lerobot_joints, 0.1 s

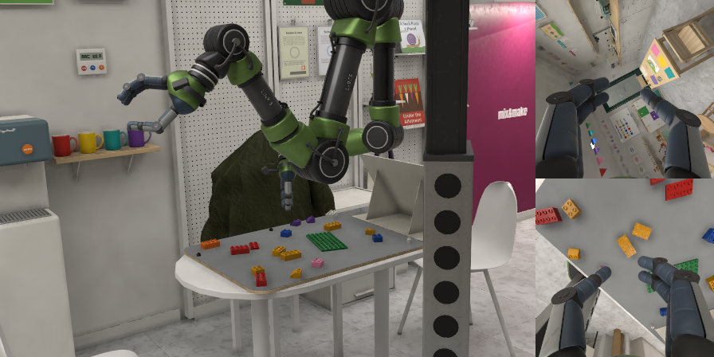R joints 17 -8 102 37 -113 65, 387 -247 931, 4 1 -100, 28 -96 0, 37, tips 0 -28 146, 12 26 146, -12 26 146. L joints 46 12 135 0 -107 -45, 491 551 1322, 91 28 -29, -39 38 -84, 43, tips 0 30 145, 12 -29 146, -12 -29 146. Torso joints 799. Base. Camera -111 1639 1422, 28 -94 -20, -96 -28 -4
{"right_j1.pos": 17.0, "right_j2.pos": -7.7, "right_j3.pos": 102.3, "right_j4.pos": 36.8, "right_j5.pos": -112.9, "right_j6.pos": 64.9, "right_grip.pos": 29, "right_thumb_x.pos": 0.0, "right_thumb_y.pos": -27.7, "right_thumb_z.pos": 145.7, "right_index_x.pos": 11.5, "right_index_y.pos": 26.1, "right_index_z.pos": 146.5, "right_middle_x.pos": -11.5, "right_middle_y.pos": 26.1, "right_middle_z.pos": 146.5, "left_j1.pos": 45.9, "left_j2.pos": 11.9, "left_j3.pos": 135.0, "left_j4.pos": 0.3, "left_j5.pos": -106.6, "left_j6.pos": -45.3, "left_grip.pos": 34, "left_thumb_x.pos": 0.0, "left_thumb_y.pos": 30.5, "left_thumb_z.pos": 145.3, "left_index_x.pos": 11.5, "left_index_y.pos": -29.4, "left_index_z.pos": 146.3, "left_middle_x.pos": -11.5, "left_middle_y.pos": -29.4, "left_middle_z.pos": 146.3, "t1.pos": 798.7, "forward.pos": 0.0, "left.pos": 0.0, "turn_left.pos": 0.0}

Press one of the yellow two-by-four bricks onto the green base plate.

{"right_j1.pos": 15.0, "right_j2.pos": -3.4, "right_j3.pos": 86.7, "right_j4.pos": 28.9, "right_j5.pos": -111.6, "right_j6.pos": 47.2, "right_grip.pos": 29, "right_thumb_x.pos": 0.0, "right_thumb_y.pos": -27.9, "right_thumb_z.pos": 145.8, "right_index_x.pos": 11.5, "right_index_y.pos": 26.4, "right_index_z.pos": 146.6, "right_middle_x.pos": -11.5, "right_middle_y.pos": 26.5, "right_middle_z.pos": 146.5, "left_j1.pos": 45.9, "left_j2.pos": 11.9, "left_j3.pos": 134.9, "left_j4.pos": 0.3, "left_j5.pos": -106.6, "left_j6.pos": -45.3, "left_grip.pos": 34, "left_thumb_x.pos": 0.0, "left_thumb_y.pos": 30.2, "left_thumb_z.pos": 145.5, "left_index_x.pos": 11.5, "left_index_y.pos": -29.7, "left_index_z.pos": 146.3, "left_middle_x.pos": -11.5, "left_middle_y.pos": -29.7, "left_middle_z.pos": 146.3, "t1.pos": 798.7, "forward.pos": 0.0, "left.pos": 0.1, "turn_left.pos": 0.0}
